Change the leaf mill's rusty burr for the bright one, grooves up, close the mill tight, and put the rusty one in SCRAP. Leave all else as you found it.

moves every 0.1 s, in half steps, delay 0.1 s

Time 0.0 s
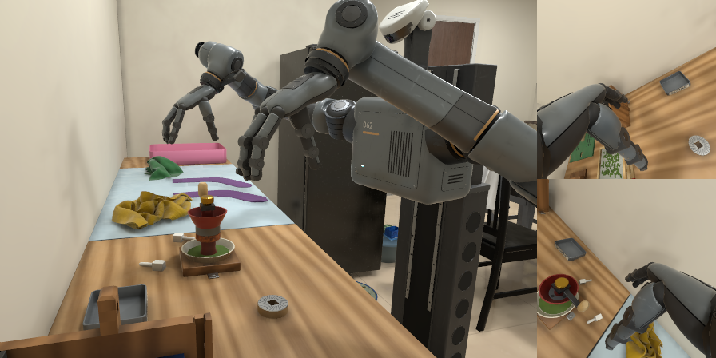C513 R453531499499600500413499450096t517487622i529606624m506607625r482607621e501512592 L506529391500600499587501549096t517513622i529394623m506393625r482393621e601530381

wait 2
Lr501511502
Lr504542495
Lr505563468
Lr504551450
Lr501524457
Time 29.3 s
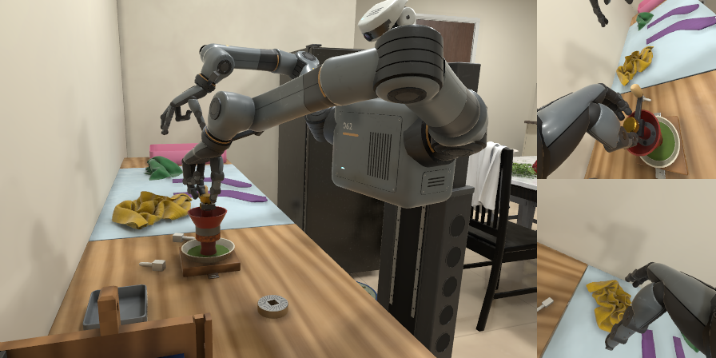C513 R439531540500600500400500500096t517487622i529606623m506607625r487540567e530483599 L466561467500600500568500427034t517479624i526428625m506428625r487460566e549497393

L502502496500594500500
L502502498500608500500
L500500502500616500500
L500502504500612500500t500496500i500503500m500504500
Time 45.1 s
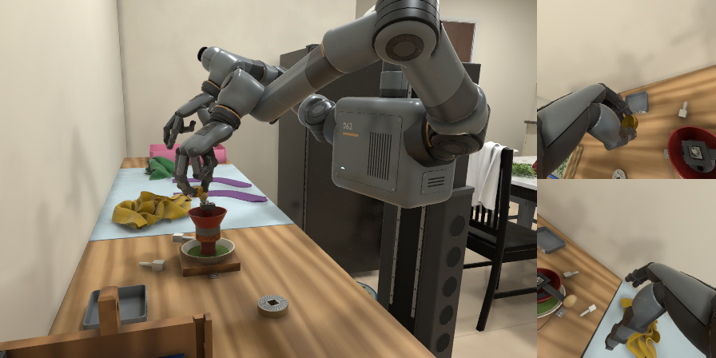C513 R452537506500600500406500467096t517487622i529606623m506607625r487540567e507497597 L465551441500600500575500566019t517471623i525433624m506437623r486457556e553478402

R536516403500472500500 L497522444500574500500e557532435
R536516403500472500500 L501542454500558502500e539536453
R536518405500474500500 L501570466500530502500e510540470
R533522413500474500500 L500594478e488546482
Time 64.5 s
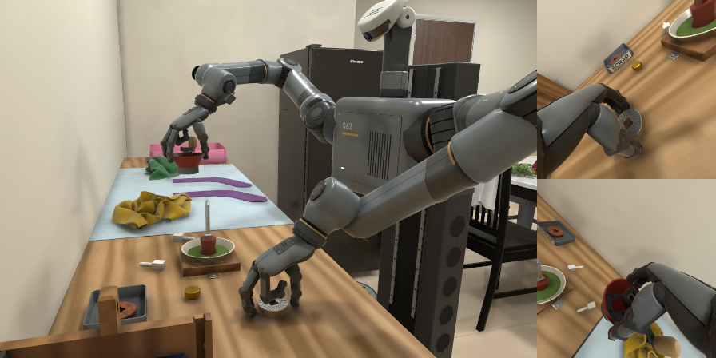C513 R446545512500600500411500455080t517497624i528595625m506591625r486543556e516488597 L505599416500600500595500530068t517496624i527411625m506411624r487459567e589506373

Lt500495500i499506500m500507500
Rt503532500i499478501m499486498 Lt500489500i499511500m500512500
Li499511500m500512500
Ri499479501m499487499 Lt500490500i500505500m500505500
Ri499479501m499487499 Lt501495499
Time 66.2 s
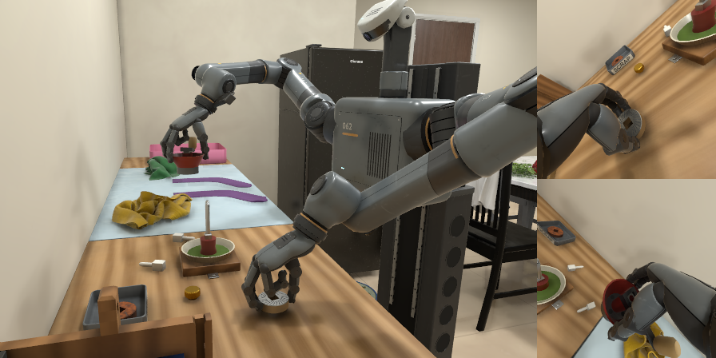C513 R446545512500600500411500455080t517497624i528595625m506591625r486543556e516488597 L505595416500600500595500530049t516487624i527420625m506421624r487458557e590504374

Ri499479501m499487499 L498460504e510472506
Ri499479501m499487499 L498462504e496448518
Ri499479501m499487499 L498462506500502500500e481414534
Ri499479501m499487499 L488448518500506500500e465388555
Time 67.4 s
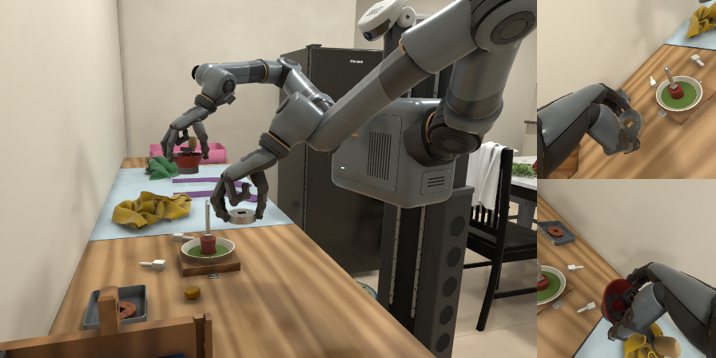C513 R446545512500600500411500455080t517497624i528595625m506591625r486543556e516488597 L487561439500600500599500513049t516487624i527420625m506422624r486458557e578473391

Ri499479501m499487499 L445464579500508500500
Ri499479501m499487498 L445478579e431484561
Ri499479501m499487498 L443490581e431492563
Rt503532500i499479501m499487498 L449498573502500502500t505466492e437500557
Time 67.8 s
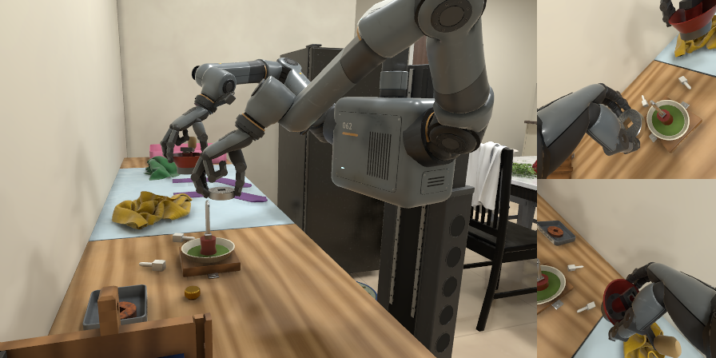C513 R446545512500600500411500455080t516497624i528595625m506591625r486543556e516488597 L475555455501600499600499508049t516487624i527421625m506422624r486458557e565468402

Ri499479501m499487499 L459500559e449506545
Ri499479501m499487499 L473510538e464508529
Ri499479501m499487499 L488520518
Ri499479501m499487499 L498518504
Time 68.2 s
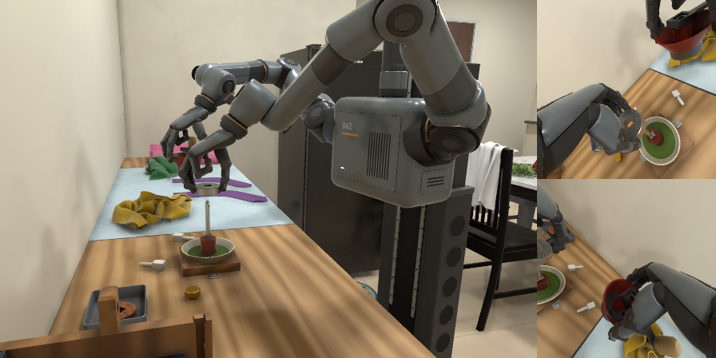C513 R446545512500600500411500455080t516497624i528595625m506591625r486543556e516488598 L467557467500600500600500508049t517487624i527420625m506422624r486458557e553469412

Ri499479501m499487498
Rt503532500i499479501m499487498
Ri499479501m499487498
Ri499479501m499487499
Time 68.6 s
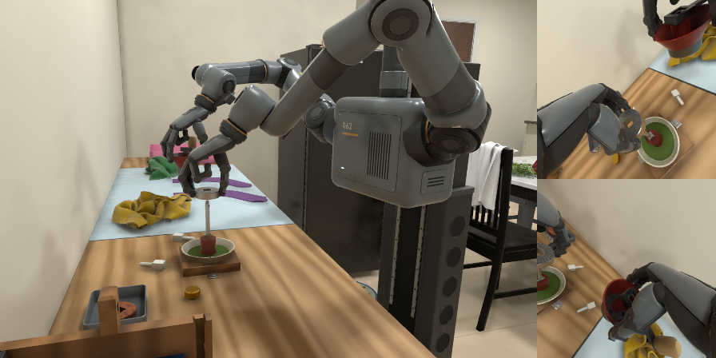C513 R446545512500600500411500455080t516497624i528595625m506591625r486543556e516488597 L466559467500600500600500508049t517487624i527420625m506422624r486458557e551471413

Ri499479501m499487499
Ri499479501m499487499 L502502498
Rt503532500i499479501m499487499 L502512498500502500500
Ri499479501m499487499 L502526498
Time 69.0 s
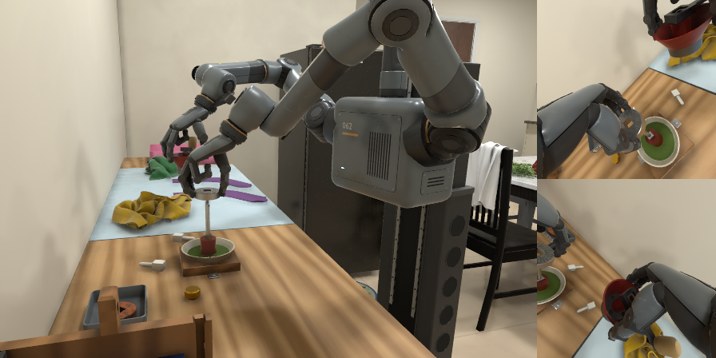C513 R446545512500600500411500455080t516497624i528595625m506591625r486543556e516488597 L466559466500600500600500508049t517487624i527420625m506422624r486458557e551471413

Ri499479501m499487499 L502544498500502500500
Ri499479501m499487498 L502558500
Ri499479501m499487498 L502566500e470536500
Ri499479501m499487498 L500562500e472536500
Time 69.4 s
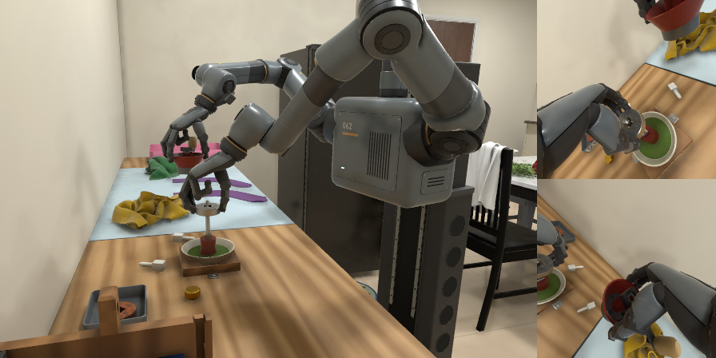C513 R446545512500600500411500455080t517497624i528595625m506591625r486543556e516488597 L467570466500600500600500506049t517487624i527420625m506422624r486458557e547476411

Ri499479501m498487499 L502552500e478534498
Ri499479501m498487499 L502536500e484526496
Ri499479501m498487499 L502516500e492514498
Ri499479501m498487499 L502502500e498502500
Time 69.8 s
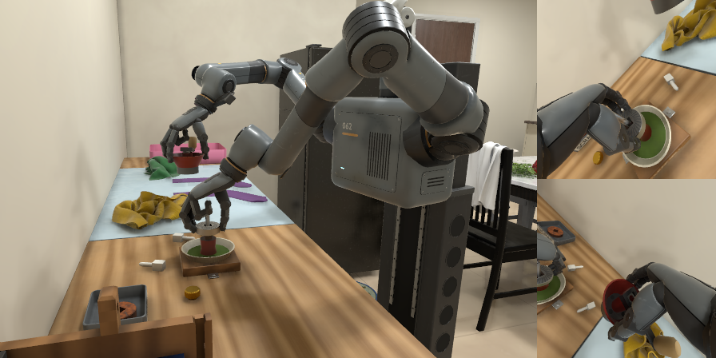C513 R446545512500600500411500455080t517497624i528595625m506591625r486543556e516488597 L466580466500600500600500506049t517487624i527420625m506422624r486458557e542483411

Ri499479501m498487499
Ri499479501m498487498
Ri499478501m498487498
Ri499478501m498487498
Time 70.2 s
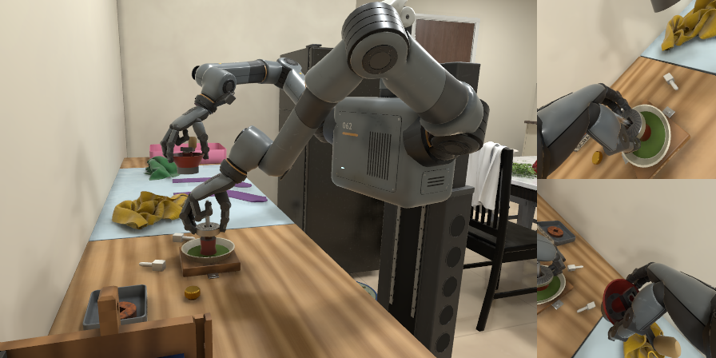C513 R446545512500600500411500455080t517497624i528595625m506591625r486543556e516488597 L466581466500600500600500506049t517487624i527420625m506422624r486458557e542483411

Ri499479501m498487499 L502500498
Ri500479501m498487499 L502504500
Ri500479501m498487499 L502508500
Ri500479501m498487499 L502510500
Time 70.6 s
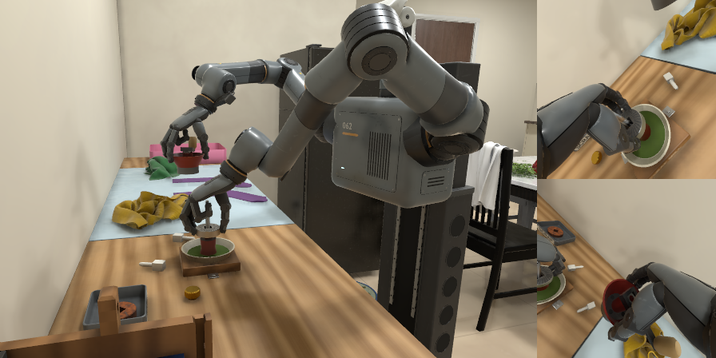C513 R446545512500600500411500455080t517497624i528595625m506591625r486543556e516488597 L466582466500600500600500506049t517487624i527420625m506422624r486458557e542484411

Ri500479501m498487499 L502510500
Ri500479501m498487498 L502510500
Ri500479501m498487498 L502508500
Ri500479501m498487498 L502508500
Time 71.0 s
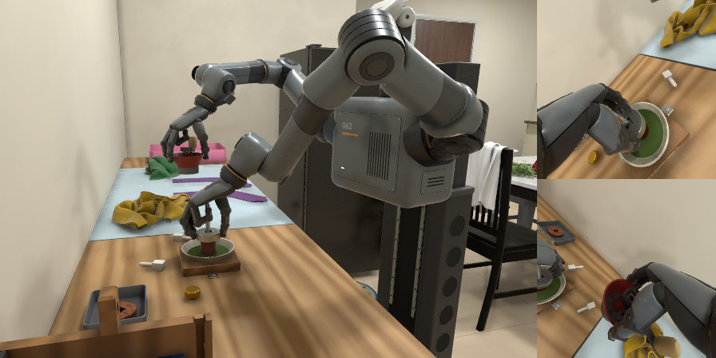C513 R446545512500600500411500455080t517497624i528595625m506591625r486543556e516488597 L466584466500600500600500506049t517487624i527420625m506422624r486458557e541486411

Ri500479501m498487499 L502510500
Ri500479501m498487499 L500498500
Ri500479501m498487499 L502498500
Ri500479501m498487498
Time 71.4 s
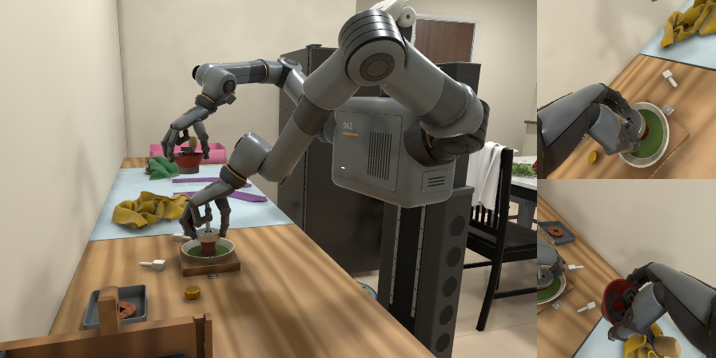C513 R446545512500600500411500455080t517497624i528595625m506591625r486543556e516488597 L466584466500600500600500506049t517487624i527421624m506422624r486458557e541486411

Ri500479501m498487498 Lt503466492i499518497m500516496
Ri500479501m498487498
Ri500479501m498487499
Ri500479501m498487499 Lt502469493i499517497m500515496
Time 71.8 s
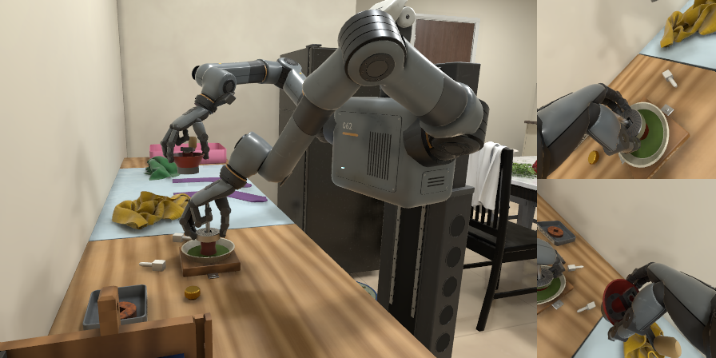C513 R446545512500600500411500455080t517497624i528595625m506591625r486543556e516488597 L466584466500600500600500506049t517487624i527420625m506422624r486458557e541486410

Ri500479501m498487499 Lt501486499i500508500m500507499
Ri500479501m498487498 Lt501500500i500499500m500500501
Ri500479501m498487498 L502498500t501501500m500499500
Ri500479501m498487498 L502496500
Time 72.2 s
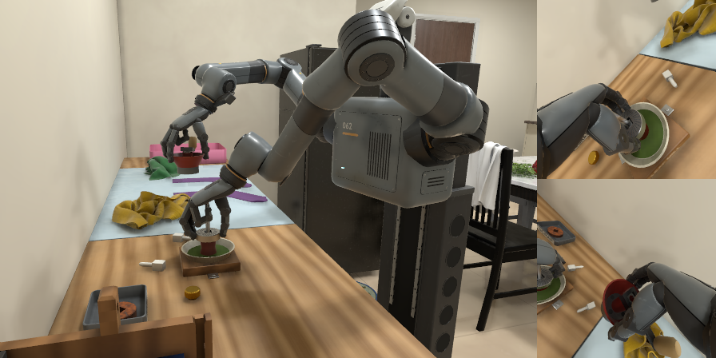C513 R446545512500600500411500455080t517497624i528595625m506591625r486543556e516488597 L466584466500600500600500506052t516489624i527419625m506421625r486458557e541486410

Ri500479501m498487499 L502482500t500501500i500499500m500500499
Ri500479501m498487499 L502464500t500502500i500498500m500498500
Ri500479501m498487499 L502438500t500508500i501491500m500491500r500501503
Ri500479501m498487498 L502414500t500508500i501491500m500490500r500501505e536444509
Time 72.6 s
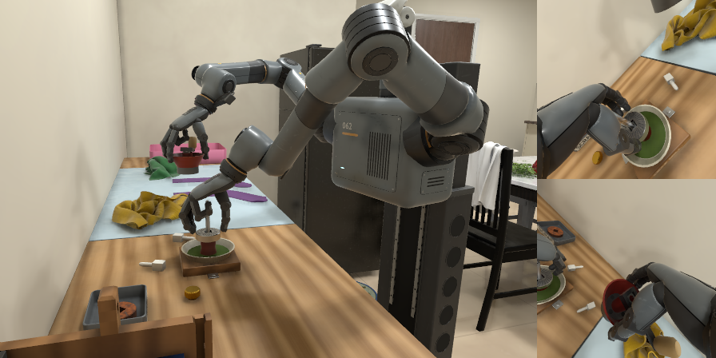C513 R446545512500600500411500455080t517497624i528595625m506591625r486543556e516488597 L467579466500600500600500506056t517491624i527417625m506419624r486458557e542484410

R508496488500498500500i500479501m498487498 L502400498t500505500i500495500r500501505e544436511
R514496470500494500500i500479501m498487498 L500396494t500499500i500501500m500501500r500501507e548442507
R523496446500490500500i500479501m498487499 L499418464500498500500t500492500i499508500m500509500e546462489
R529498430500488500500i500479501m498487499 L497454424500494500500t500489500i499512500m500512500e545484469
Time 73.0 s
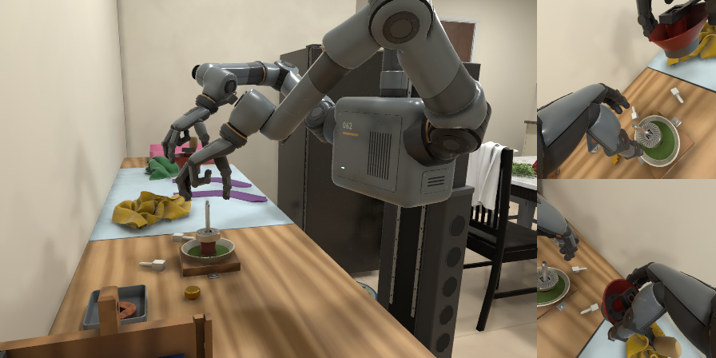C513 R448545508500600500412500452080t517497624i528595625m506591625r486543556e513490598 L466558465499600500600501506068t517496624i527411625m506412624r487459564e551472412

R533498419500488500500i500479501m498487499 L494484398500492498500t500490500i499510500m500505500e539500457
R535496413500486500500i500479501m498487498 L494500390500490498500t500497500i500505500m500505500r500500501e535510457
R537494411500486500500i500479501m498487498 L494506392500490500500t500498500i500502500e533512459
R541496411502484500500i500479501m498487498 L496510394498492500500t500502500m500501500e529516462
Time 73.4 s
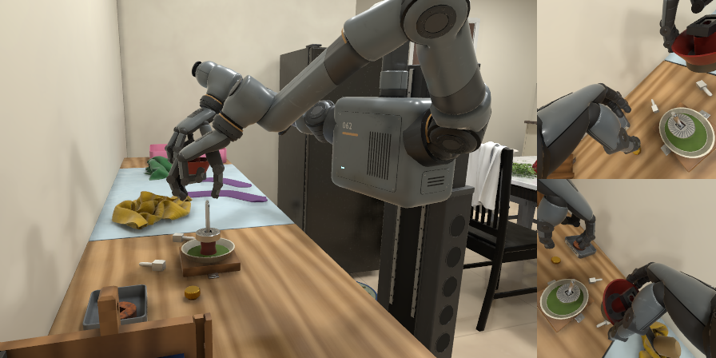C513 R455545491500600500417500444080t517497624i528595625m506591625r486543556e494511593 L465555444500600501599500513048t517486624i526422625m506421625r487459567e560471404

R541496415502484500500i500479501m498487499 L497530410498494500500t501492499i500506499m500503499r500500499e515522466
R537496421500486500500i500479501m498488499 L499564432500494500500t500497500i500501500m500501500r500501500e496534472
R529502434498488500500i500479501m498487499 L499590462t500490498i500504499m500505499r500500499
R521510452498492500500i500479501m498487498 L498602488t500501500i500497500m500499500r500500501
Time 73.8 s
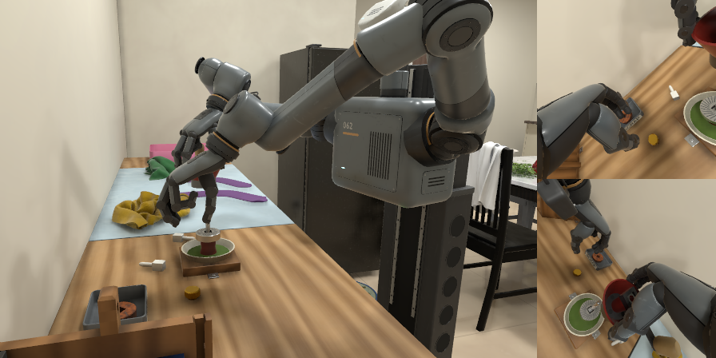C513 R463545473500600500423500436080t517497624i528595625m506591625r486543556e480521577 L465565427500600501598500518041t517482624i526425624m506424624r487460567e563476396

R512518474500496500500i500479501m498487498 L500602500t500502500
R506524490500498500500i500479501m498487498 L502596502m500497501e468562483
R504518498t502532500i500479501m498487499 L502578502e474552490
Ri500479501m498488499 L502558502e482542492
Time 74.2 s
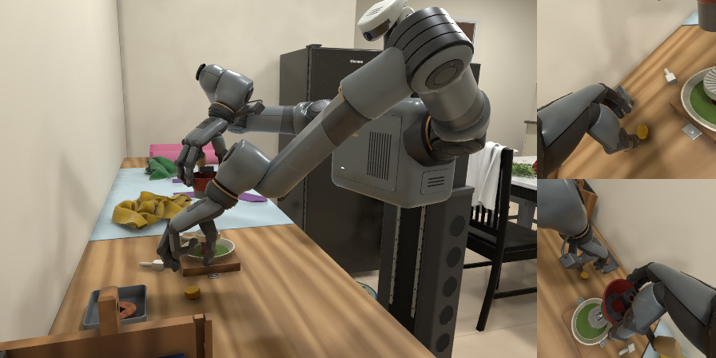C513 R465550468500600500425501433080t517497624i528595625m506591625r486543556e476524571 L465586426501600500598499517043t517483623i526423624m506423624r487460567e556488392

Ri500479501m498488499 L502532502
Ri500479501m498487498
Ri500479501m498487498
Ri500479501m498487498 L500498500
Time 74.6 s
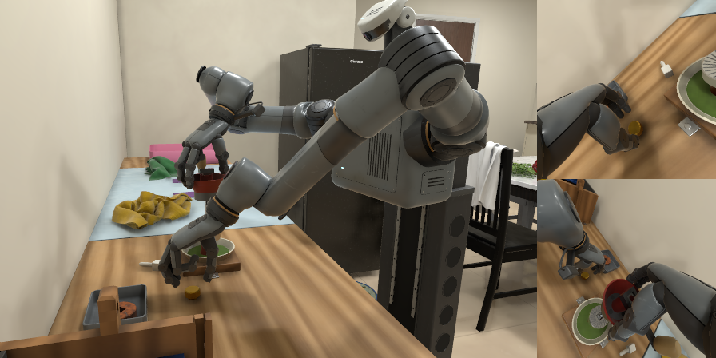C513 R465551468500600500425500433080t517497624i528595625m506591625r486543556e477525571 L465592426500600500598500517044t517483623i526423624m506423625r487460567e553494391

Rt502531500i500479501m498488499
R500500502i500479501m498488499
R500504502i500479501m498488499
R500506502i500479501m498488499
R500506500t502530501i500480501m498488499
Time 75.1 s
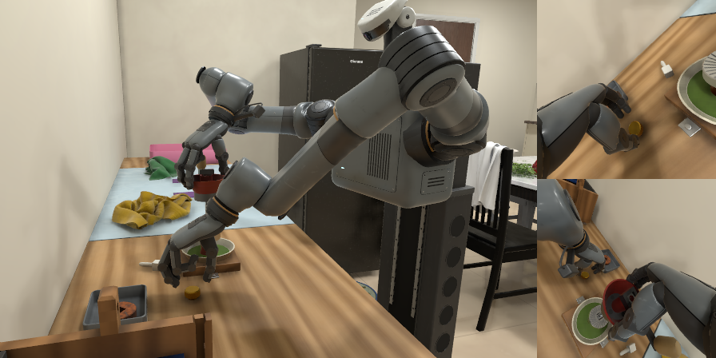C513 R465551468500600500425500433080t517497623i528595625m506591625r486543556e477525571 L465592426500600500598500517044t517483623i526423624m506423625r487460567e553495391

R502506500t502529501i500480501m498488499
R502504500i500480501m498489499
R502504500t502530501i500480501m498488499
R502506500i500480501m498488499
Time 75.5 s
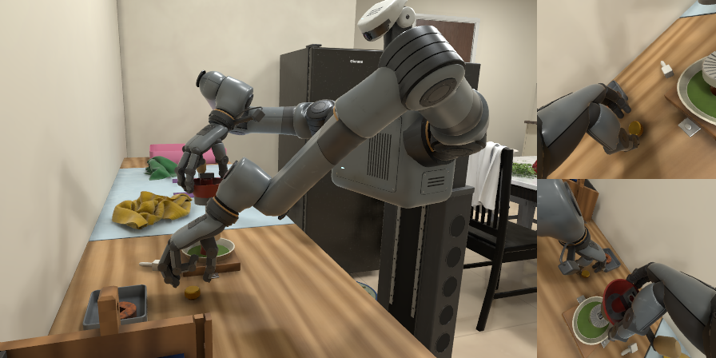C513 R465554468500600500425500433080t517496623i528595625m506591625r486543556e477526572 L465592426500600500598500517044t517483623i526423624m506423625r487460567e553494391

Ri500479501m498488499
Rt502531501i500479501m498488499
R500496500i500480501m498488499
Ri500480501m498488499
Ri500480501m498488499
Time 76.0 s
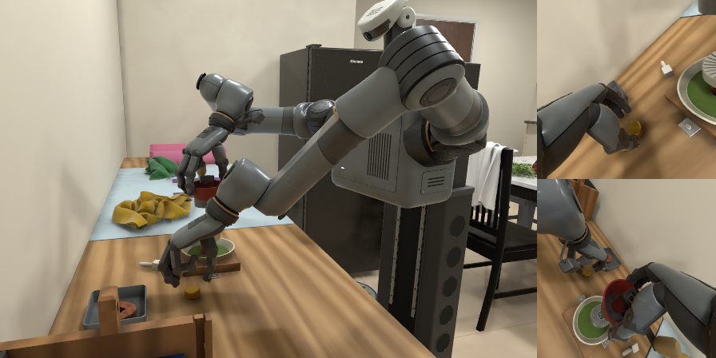C513 R465555468500600500425500433080t516496623i528594625m506591625r486543556e477526572 L465592426500600500598500517044t517483623i526423624m506423625r487460567e553494391

Rt503532500i500479501m498488498
R502502500i500479501m498488498
R502518500i500479500m498488498
R502536502t502531501i500480501m498488499
R502548502t502529501i500481501m498489499
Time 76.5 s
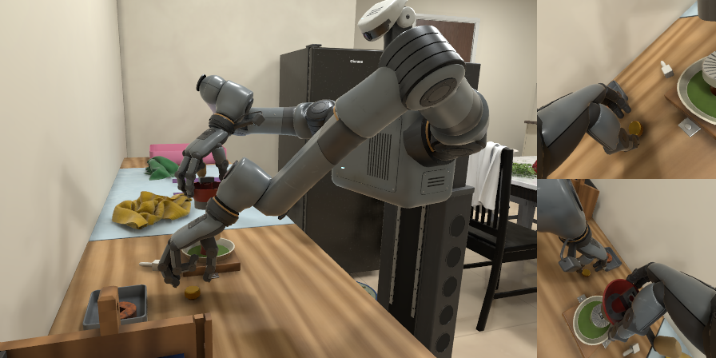C513 R465557468500600500425500433080t517496623i528594625m506591625r486543556e477527572 L465592426500600500598500517044t517483623i526423624m506423625r487460567e553494391

R500550500t502528501i500484501m498491499
R502542500t502527501i500484501m498491499
R502532500i500484501m498491499
R500522500t502526501i500484501m498491499
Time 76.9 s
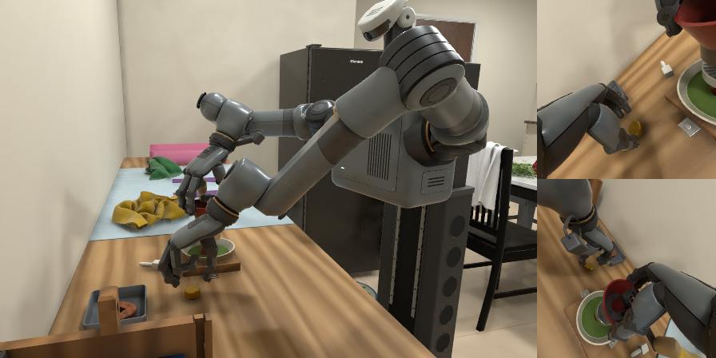C513 R465568468501600500425500433080t517496623i528594625m506591625r486543556e478530573 L465592426500600500598500517044t517483623i526423624m506423625r487460567e553494391

R500516500i500484501m498491499
Ri500484501m498491499
Ri500484501m498492499
Rt502525501i500484501m498492499
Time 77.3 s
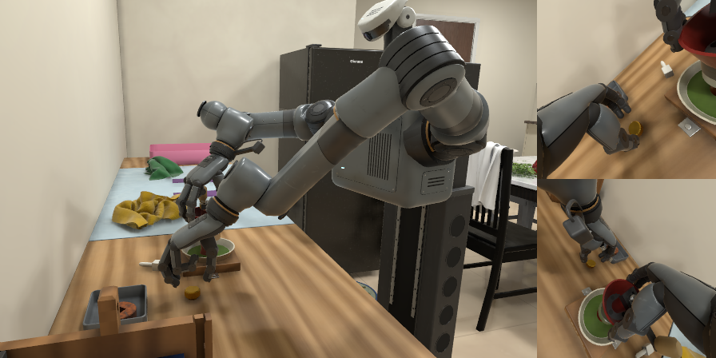C513 R465572468500600500425500433080t517496623i528594625m506591625r486543556e479532574 L465592426500600500598500517044t517483623i526423624m506423625r487460567e553494391

Ri500485501m498492499
Rt501524501i500485501m498492499 Lt500498500i500503500m500503500
Rt501523501i500485501m498493499 L502504500t500492499m500504499r500500499
Rt501522502i500486502m498493500 L502510498t500499500i500500501m500501500
Ri500486502m498493500 L500512498t500495500i500502500m500503500
Rt501521502i500487501m498494500 L500512500t500502500i500501500m500500501
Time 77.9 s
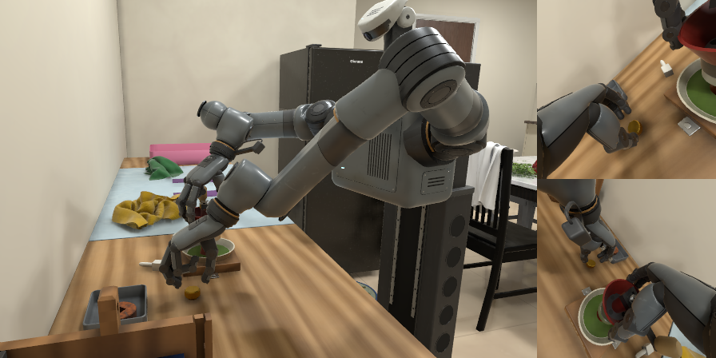C513 R465572468500600500425500433080t517496623i528594625m506591625r486543556e479532574 L465593426500600500598500517037t517479623i526425625m506426624r487460567e553495391

Rt502527501i500483501m498491499 L500512500t500501500
Rt502533500i500480500m498488498 L500510498m500499500
Rt502534500i500480501m498488499 L500510500
Rt502532500i500481501m498488499 L502512500
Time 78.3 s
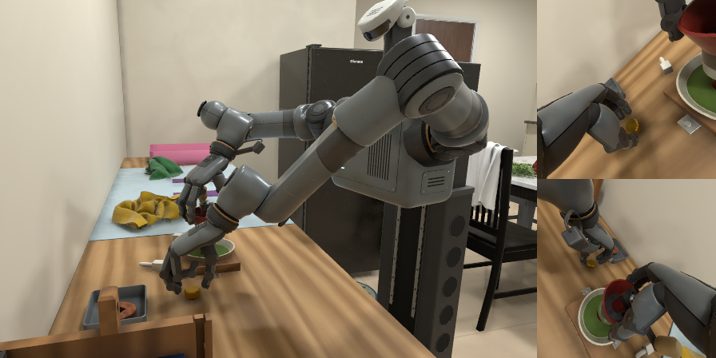C513 R465572468500600500425500433080t516496623i528594625m506591625r486543556e479532574 L465596426500600500598500517037t517480623i526426625m506426625r487460566e553497390

Rt502529501i500483501m498490499 L502512500
Rt502527501i500484501m498491499 L500510500
Rt502525501i500485501m498492499 L500508500
Rt502524501i500485501m498492499
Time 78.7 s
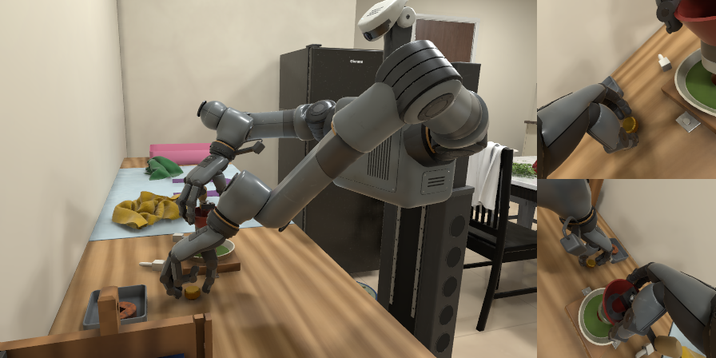C513 R465572468500600500425500433080t516496623i528594625m506591625r486543556e479532574 L465598426500600500598500517038t517480623i526426625m506426625r487460566e552499390

Ri500485501m498492499
Rt502523501i500485501m498492499 Lt500499500i500502500m500503500
Ri500486502m497493500 Lt500493500i499507500m500508500
Rt502522502i501486502m497493500 Lt500489500i499512500m500512500
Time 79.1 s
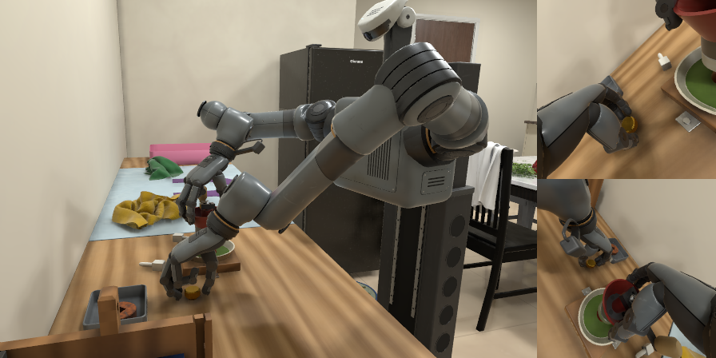C513 R465572468500600500425500433080t517496623i528594625m506591625r486543556e479532574 L465599426500600500598500517036t517479623i526427625m506427625r487460566e552500390

Rt502520502i500487501m497494500 Lt500496500i500502500m500502499
Rt502523502i500484501m497492499 Lt502482495i499508497m500508496r500500498
Rt502531501i500481501m498489499 Lt505464484i499517493m500515492r500500497
Ri500482501m498489499 Lt507454474i498525490m500522489r500500497
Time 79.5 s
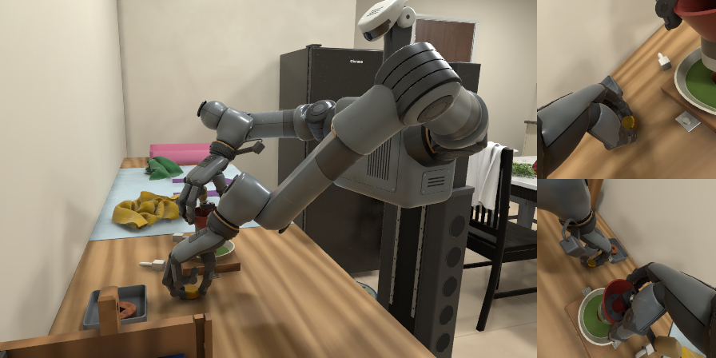C513 R465572468500600500425500433080t517496623i528594625m506591625r486543556e479532574 L465599426500600500598500517021t517471623i525432624m506434623r487460565e552500390

Ri500482501m498489499 Lt507456475r500500497
Rt502530501i500482501m498490499 Lt507456475i498528489m500524489r500500497
Ri500482501m498490499 Lr500500497
Rt501529501i500482501m498490499 Lr500500497
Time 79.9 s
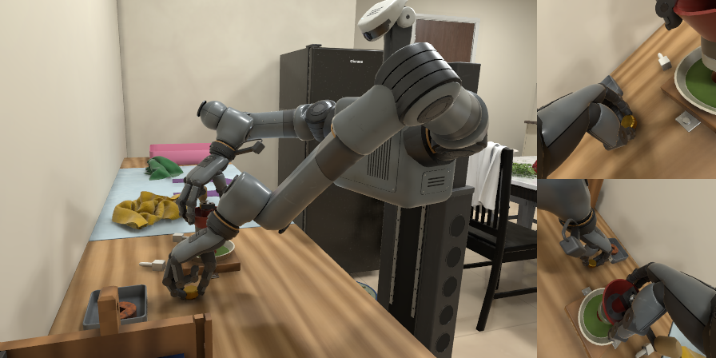C513 R465572468500600500425500433080t517496623i528594625m506591625r486543556e479532574 L465599426500600500598500517019t516469622i525432624m506435624r487460561e552500390

R500500502t501523501i500486501m499492499
Rt500509501i500495501m499497500 Lt508458477i498526490m500523489r500499498
Rt500499500i500501500m500501500
R500498500t500499500i500501500m500501500 Lt507460479i498525491m500521490r500499498
R500496500t500499500i500501500m500502500 Lt507461480r500499498
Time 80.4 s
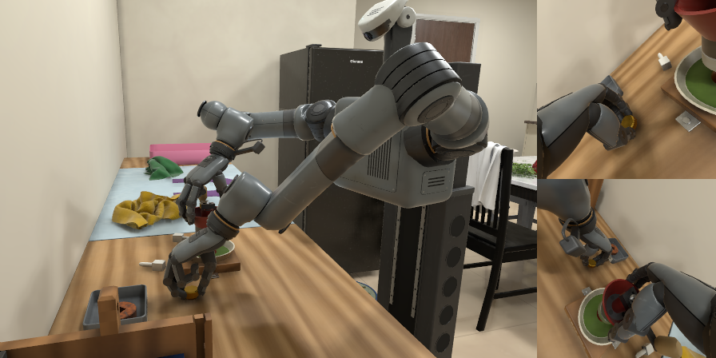C513 R465572468500600500425500433082t517495623i528596625m506591625r486543556e479532574 L465599426500600500598500517019t516470622i525433624m506435624r487459558e552500390

Rt500499500i500502500m500502500 Li498524491m500520490e502506496
Rt500496500i500504500m500506500r500500501 Lt507462481i498523491r500499499e508522486
Rt501493499i501509499m500514500r500499505 Lt506464482m500519491e512526482
Rt501495499 L500484498t506464483i498523492
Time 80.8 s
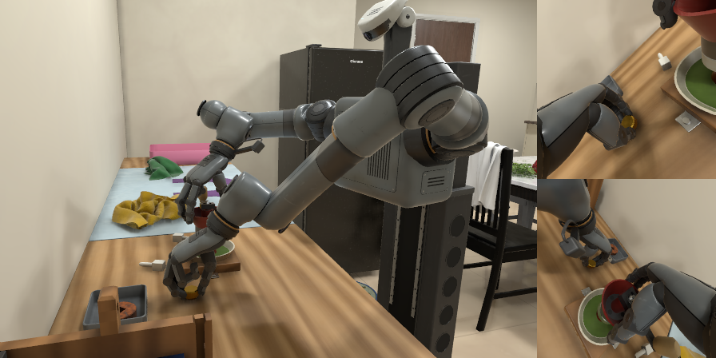C513 R465571468500600500425500433089t516491623i528599625m506595625r486543556e479531574 L465599426500600500598500517019t516470622i525433624m506435624r486458556e553502388

R500498500r500499505 L500462500
R500482502r500499505 L500434502
R502462502r500499505 L500412502
R502438500 L500398500
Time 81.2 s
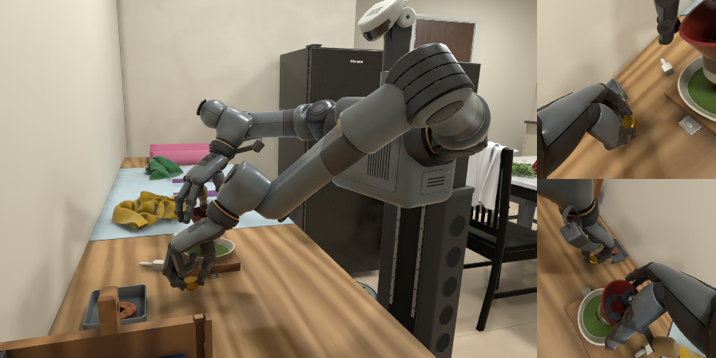C513 R465570468500600500425500433096t517486622i529607623m506607625r487541563e479531574 L465591426500600500599500517019t517470623i525433625m506435624r486457556e556499387

R500420500 L502394500t506465484i498522492m500518492e530434512
R494416516500506500500 L502392500e532434517
R487422538500512500500 L500392500e532440517
R477446566500518500500 L500402514498492500500e520450520
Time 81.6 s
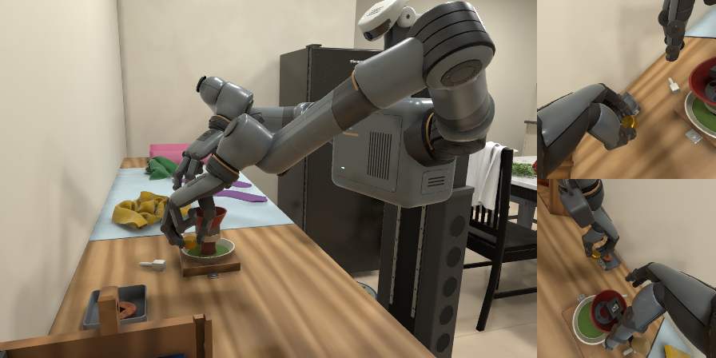C513 R465555469500600500424500435096t517487622i529607623m506607625r487541566e478525573 L465569426500600501598500517019t517470623i525433625m506435624r486457556e562486389

R469474587500524500500 L502414530498480500500e506458528
R466490599500528500500 L501442546500458498500e481462542
R464492601500530500500 L501470556500438498500e459464559
R464494601500530500500 L501488564500426500500e441468577
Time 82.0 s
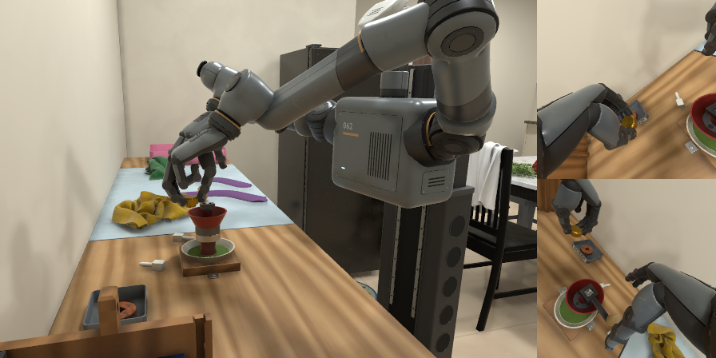C513 R459547486500600500415500448096t517487622i529607623m506607625r487541566e488516587 L465552431500600500594500533019t517470623i525433625m506436624r486457556e564476395

R464494599502528500500 L503496570500424500500e435478589
R466492597502528500500 L503498572500422500500e432486597
R466490597500530500500 L505498572500422500500e434496601
R464488599500530500500e598414494 L505498572500424498500e440508603
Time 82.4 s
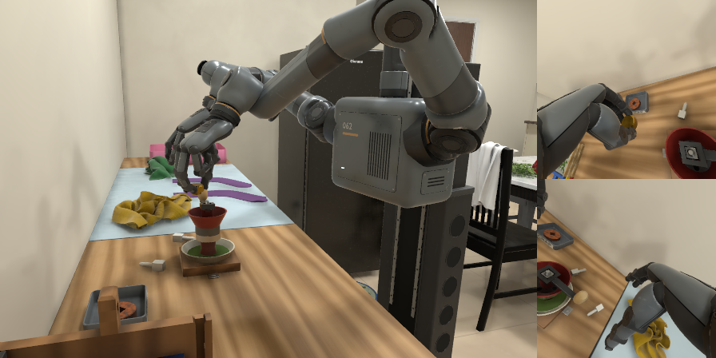C513 R451546507500600500405500467096t517487622i529607623m506607625r487541566e510494598 L465550445500600500562500578019t517470623i525433625m506436624r486457556e550471413

R464488599500528502500e576452495 L503500572500424498500e444520601
R466492595500528500500 L501502568500428498500e450528593
R469494589502526500500 L501506560500432498500e459534583
R477496572502520500500e526494500 L503516544500450498500
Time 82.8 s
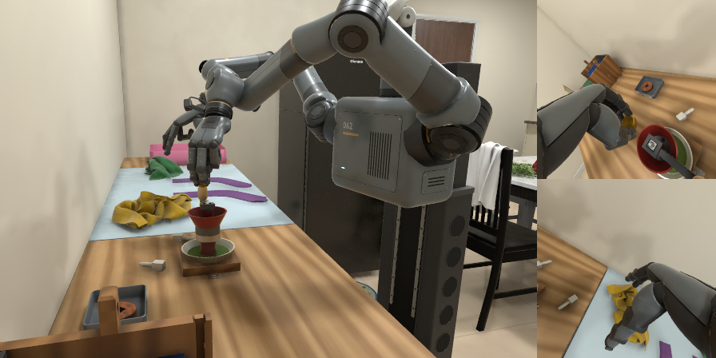C513 R444544528500600499401500488096t517487622i529607623m506607625r487541566e527480596 L466549460500600500511500599019t517470623i525433625m506436624r486457556e539474434

R483496548500514500500e514508508 L504526528500472500500e475534532
R492496526500508500500e504510508 L502534512500488500500e482530508
R498498508502504500500 L500538502
L500528500
